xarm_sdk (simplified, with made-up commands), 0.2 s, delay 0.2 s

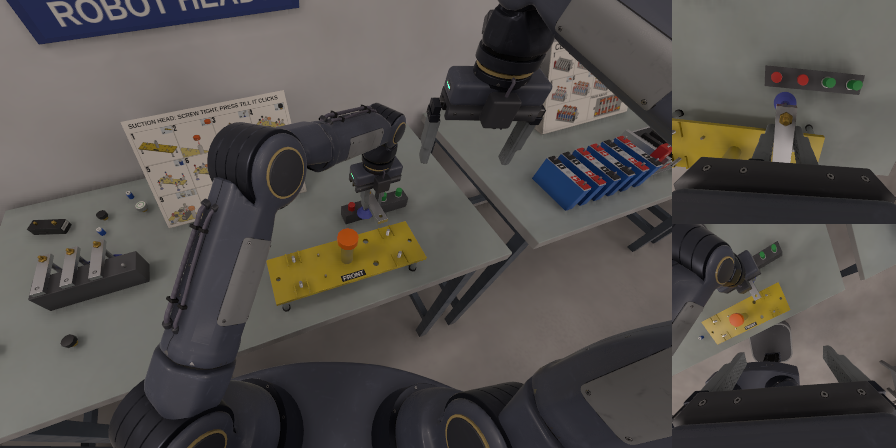R 407 -184 1286, 0 0 -100, 0 -100 0, 110. L 552 -75 1004, 0 1 -100, 37 -93 -1, 25. Base. Head 1 54. Camera 47 0 1595, 59 2 -81, 3 -100 0
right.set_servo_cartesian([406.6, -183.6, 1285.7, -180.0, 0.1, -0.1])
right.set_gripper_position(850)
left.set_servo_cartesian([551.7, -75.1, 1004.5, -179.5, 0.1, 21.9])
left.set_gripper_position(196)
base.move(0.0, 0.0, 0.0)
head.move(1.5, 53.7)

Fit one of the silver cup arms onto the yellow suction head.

right.set_servo_cartesian([406.5, -183.3, 1285.8, -180.0, 0.1, -0.1])
left.set_servo_cartesian([556.5, -100.4, 969.0, -180.0, 0.0, 21.9])
left.set_gripper_position(0)
